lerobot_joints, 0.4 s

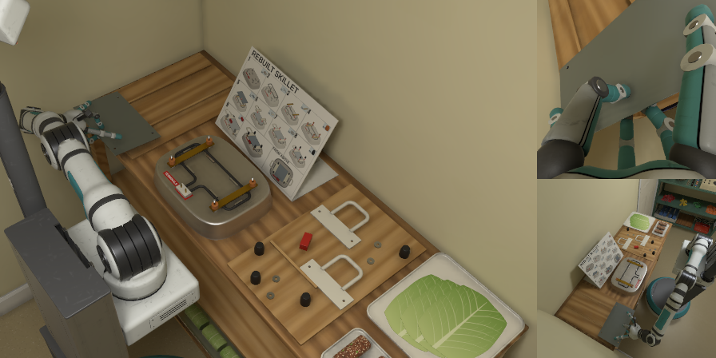R joints -84 83 42 -61 67 -63, 335 706 35, 80 -1 -60, -59 1 -80, 1, tips 0 -6 142, 95 -31 142, 6 8 144, -6 8 144, -99 -32 140. Torso joints 774. Base. Camera -269 -794 1556, 44 49 -75, 77 -64 4
{"j1.pos": -84.1, "j2.pos": 82.9, "j3.pos": 41.9, "j4.pos": -60.8, "j5.pos": 66.6, "j6.pos": -62.8, "grip.pos": 1, "thumb_x.pos": 0.0, "thumb_y.pos": -5.6, "thumb_z.pos": 142.1, "index_x.pos": 95.4, "index_y.pos": -31.5, "index_z.pos": 142.4, "middle_x.pos": 5.9, "middle_y.pos": 8.3, "middle_z.pos": 143.8, "ring_x.pos": -5.5, "ring_y.pos": 8.2, "ring_z.pos": 143.9, "little_x.pos": -99.4, "little_y.pos": -32.2, "little_z.pos": 140.4, "t1.pos": 773.8, "forward.pos": 0.0, "left.pos": 0.0, "turn_left.pos": 0.0}

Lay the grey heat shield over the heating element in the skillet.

{"j1.pos": -85.5, "j2.pos": 82.9, "j3.pos": 42.2, "j4.pos": -69.3, "j5.pos": 72.2, "j6.pos": -58.6, "grip.pos": 11, "thumb_x.pos": 0.0, "thumb_y.pos": 17.4, "thumb_z.pos": 122.1, "index_x.pos": 93.4, "index_y.pos": -30.5, "index_z.pos": 143.4, "middle_x.pos": -10.1, "middle_y.pos": -12.7, "middle_z.pos": 122.8, "ring_x.pos": 10.0, "ring_y.pos": -14.6, "ring_z.pos": 122.6, "little_x.pos": -99.5, "little_y.pos": -31.8, "little_z.pos": 140.5, "t1.pos": 774.0, "forward.pos": 0.0, "left.pos": -0.1, "turn_left.pos": 0.0}
